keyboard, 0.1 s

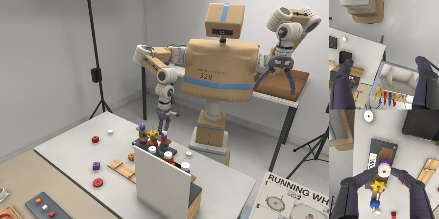R 6 677 962, 0 100 0, -44 0 -90, 21, tips 0 -19 145, 0 19 145. L 471 392 880, -1 100 -3, 96 0 -28, 126, tips 0 75 146, 0 -74 147. Base. Camera 1630, 1 49 87, 100 -1 0

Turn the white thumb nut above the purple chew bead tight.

R> q2 x15 thumb 0 -9 4 index 0 14 6
